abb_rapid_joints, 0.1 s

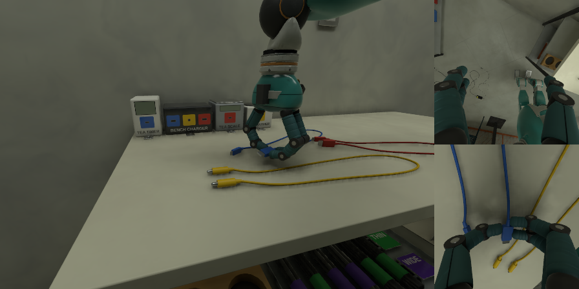R joints 104 101 -88 132 89 -70 -131, 382 -323 15, 0 0 -100, -99 -11 0, 10, tips 0 -14 129, 12 12 129, -12 15 130. L joints 159 79 -106 80 -61 106 -58, 521 314 336, 0 0 -100, 0 -100 0, 126, tips 0 75 145, 12 -74 147, -12 -74 147. Torso joints 353. Base. Head -34 20. Camera 168 -53 155, 78 -53 -34, -56 -83 0
T_ROB_R: MoveAbsJ [103.8,101.2,-88.0,132.4,89.2,-69.7,-131.0], vmax, fine, tool0;
T_ROB_R: g_MoveTo 10.4;
T_ROB_R: Set_thumb [0.0,-14.1,128.8];
T_ROB_R: Set_index [11.5,12.3,129.4];
T_ROB_R: Set_middle [-11.5,14.6,129.5];
T_ROB_L: MoveAbsJ [158.7,79.0,-105.7,80.2,-60.7,105.6,-58.1], vmax, fine, tool0;
T_ROB_L: g_MoveTo 126.1;
T_ROB_L: Set_thumb [0.0,75.1,145.4];
T_ROB_L: Set_index [11.5,-74.1,146.5];
T_ROB_L: Set_middle [-11.5,-74.1,146.5];
Set_torso [352.7];
Set_base [0.0,0.0,0.0];
Set_head [-34.4,19.7];

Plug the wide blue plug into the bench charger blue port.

T_ROB_R: MoveAbsJ [105.2,102.1,-86.6,132.7,91.4,-71.6,-131.6], vmax, fine, tool0;
T_ROB_R: g_MoveTo 0.0;
T_ROB_R: Set_thumb [0.0,-5.6,124.1];
T_ROB_R: Set_index [11.5,6.8,126.9];
T_ROB_R: Set_middle [-11.5,6.7,126.6];
Set_base [-0.1,-0.1,0.0];
